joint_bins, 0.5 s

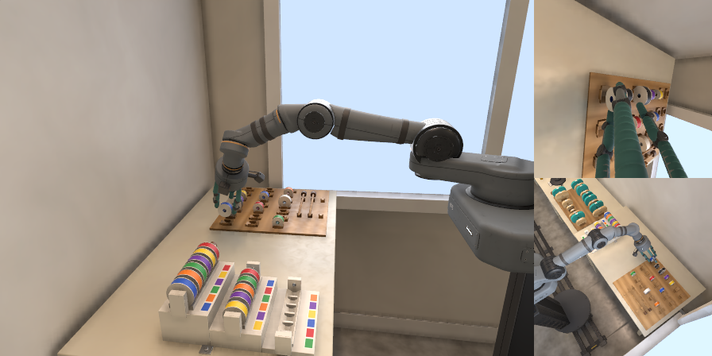R joints 24 -19 72 44 -54 57 -53, 793 -250 75, 28 -50 -82, 74 -43 51, 56. Torso joints 747. Base. Camera 435 857 556, 18 -93 -32, -98 -18 -3

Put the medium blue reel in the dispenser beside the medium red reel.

141 78 87 183 117 148 159 100 128 128 128 128
